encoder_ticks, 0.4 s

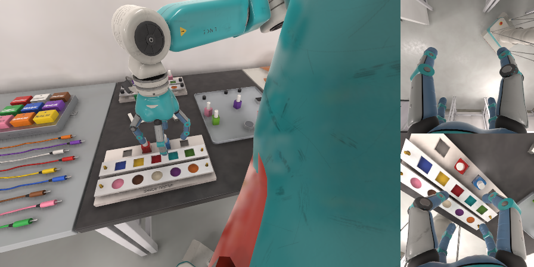R joints 32 55 -56 121 -123 87 27, 322 -253 103, -2 2 -100, -78 -63 0, 82, tips 0 -51 123, 44 0 123, 0 44 123, -42 0 123. L joints 92 99 -61 105 -64 112 -57, 349 442 527, 0 0 -100, 0 -100 0, 126, tips 0 73 123, 73 0 123, 0 -73 123, -73 0 123. Torso joints 499. Base. Head -60 45. Camera 117 -70 376, 35 -61 -71, -87 -50 0
2414,2673,1407,3427,646,3034,2352,82,0,-51,123,44,0,123,0,44,123,-42,0,123,3100,3173,1358,3238,1316,3317,1398,126,0,73,123,73,0,123,0,-73,123,-73,0,123,499,0,0,2048,1365,2559

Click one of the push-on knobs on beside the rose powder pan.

2372,2764,1447,3394,680,2963,2289,50,0,-35,123,25,0,123,0,25,124,-24,0,123,3100,3173,1358,3238,1316,3317,1398,126,0,73,123,73,0,123,0,-73,123,-73,0,123,499,0,0,2048,1366,2559
